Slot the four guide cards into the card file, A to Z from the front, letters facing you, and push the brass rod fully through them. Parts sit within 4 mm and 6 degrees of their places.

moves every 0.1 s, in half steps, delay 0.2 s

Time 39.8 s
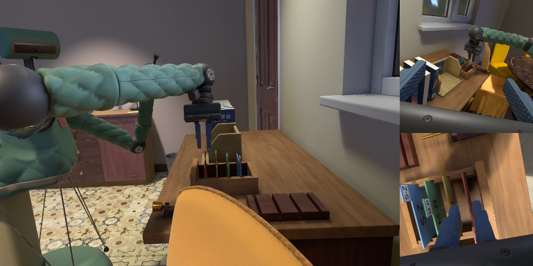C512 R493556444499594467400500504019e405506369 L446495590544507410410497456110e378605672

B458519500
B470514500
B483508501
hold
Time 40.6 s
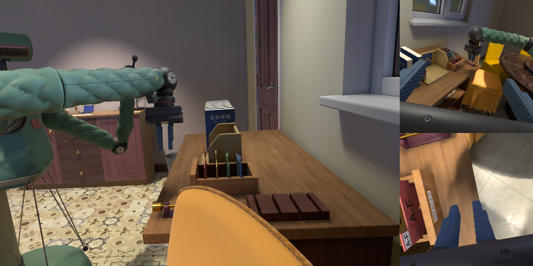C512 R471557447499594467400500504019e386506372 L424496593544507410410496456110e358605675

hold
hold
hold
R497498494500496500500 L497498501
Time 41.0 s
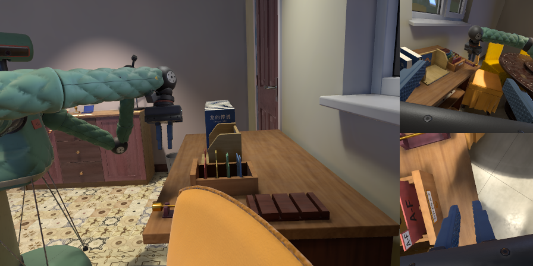C512 R470556447499594467400500504019e385506371 L423495593544507410410497456110e357605675

R494500487500490500503
R492506474498480499500
R491510463498472499500
R492514454498466499500
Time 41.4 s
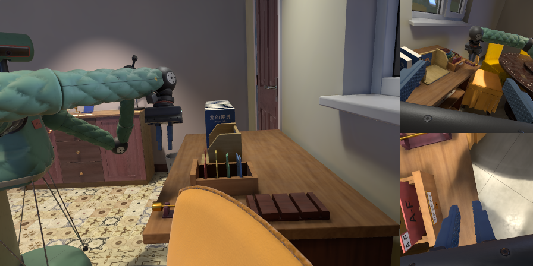C512 R469557444501594467400500497022e383508369 L423496593544507410410497456110e358605675

R491514451499462497503
R491514451499460497500
R490514453498460499500
R493514457498462499500
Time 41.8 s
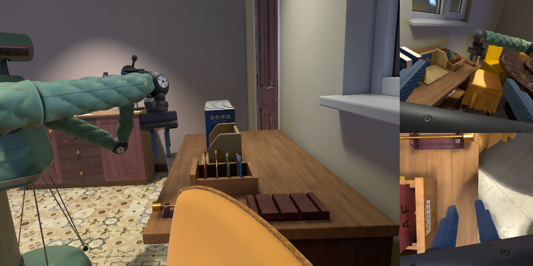C512 R468561436510594468403501474025e372517363 L423496593544507410410497456110e358605675

R493514459498462499504
R492512458498460499500
R491512460498460499500
R491510463498462499500
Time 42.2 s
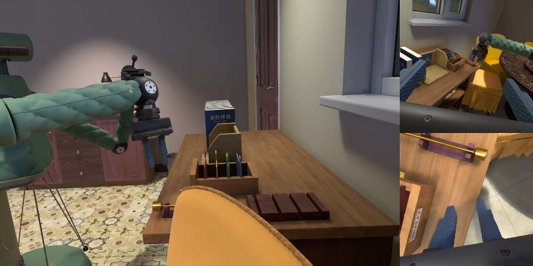C512 R467564426519594471414501449029e362525357 L423496593544507410410497456110e357605675

R492510466500462500504
R492510466498462499500e456540489
R492510466498462499500e459540491
R494510467499460497500e459534491
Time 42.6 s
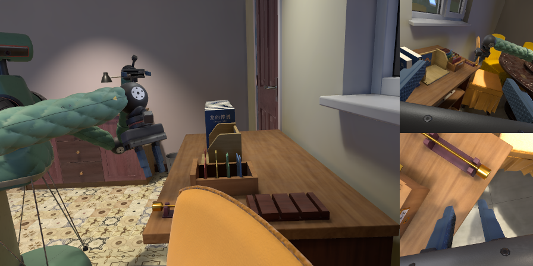C512 R466567418526594477432501427033e351533354 L423496593544507410410497456110e357605675

R493512468499460497505e458532492
R493508473498460499500
R494502474498462499500
R492510474498462499500 L496500502
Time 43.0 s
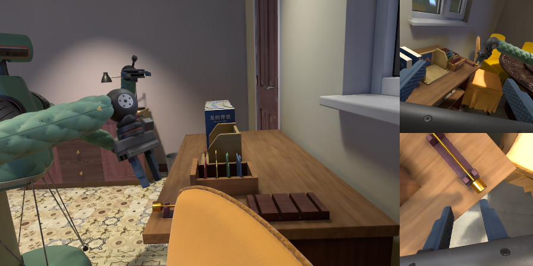C512 R465570411534593485458501409038e341541352 L423495593544507410410497456110e357605675

R493506475498462499503
R493504480500464500500
R494504483501468498500e479522500
R495502488501476498500
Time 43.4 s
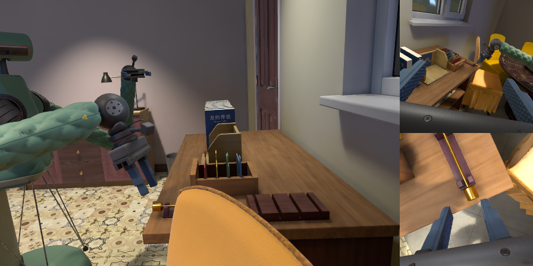C512 R464572406536593493481500402041e334546351 L423496593544507410410497456110e357605675

R498500492498484499500
hold
R497498501500498500500
hold
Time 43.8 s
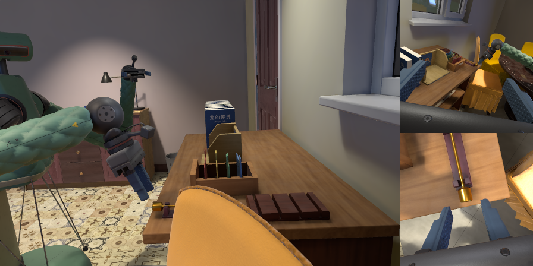C512 R463573403538593499497500400041e331549351 L423496593544507410410497456110e357605675

hold
R502506501
R508520502
R517536503
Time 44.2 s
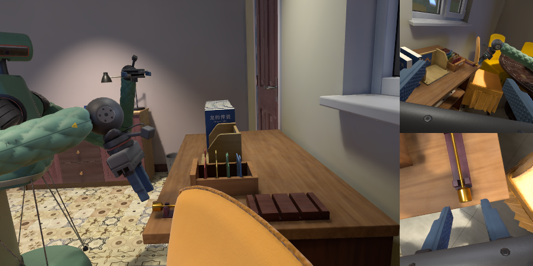C512 R463573403538593499497500400041e331549351 L423496593544507410410497456110e357605675

R521542503498502499500
R518536501e522486501
R509522500e515496502
R502506501
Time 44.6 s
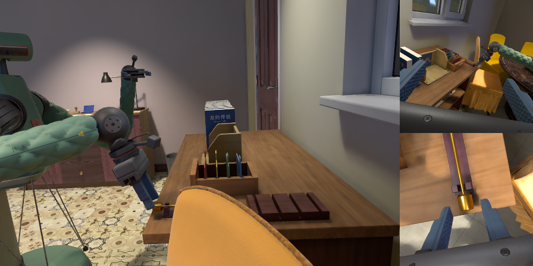C512 R467582404537593498496500400041e333546351 L423496593544507410410497456110e357605675

hold
R497496501
R499496502500500500460
hold
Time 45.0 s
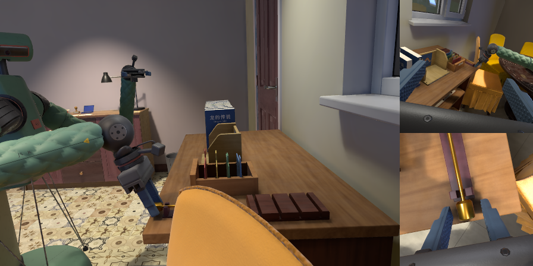C512 R468584404538593498496500400041e334547351 L423496593544507410410497456110e357605675

hold
R497496501
hold
hold
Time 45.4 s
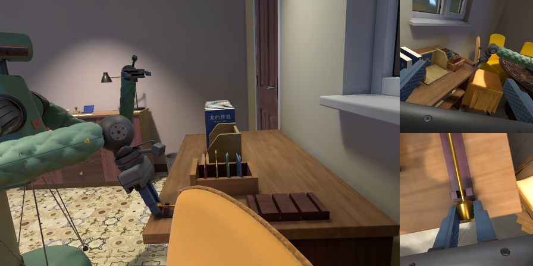C512 R468584404538593498496500400021e334547351 L423496593544507410410497456110e357605675

R493484500
R483474502
R454470504
R425476506e450536499
R404486514e433548501
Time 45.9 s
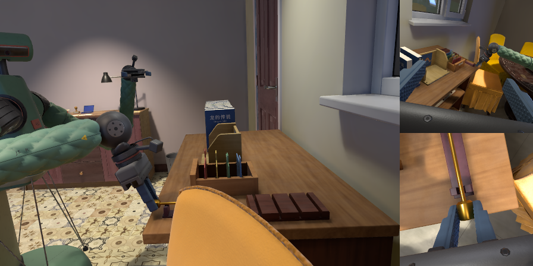C512 R464581404537593498496500400021e331548351 L423496593544507410410497456110e357605675

R397494527e432542503
R402500547e442532504
R416502567e464520502
R436504588e496502500
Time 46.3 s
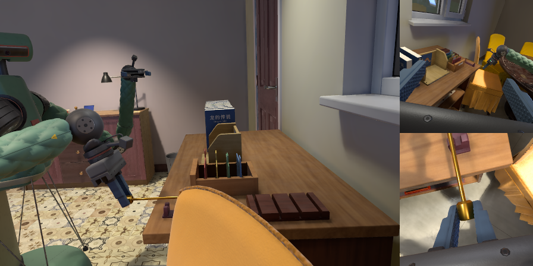C512 R444579409538592498496500400021e316558352 L423495593544507410410497456110e357605675

R454508600502500501500e525482496
R479506605e559464494
R493508609e583454496
R504504601e590442496
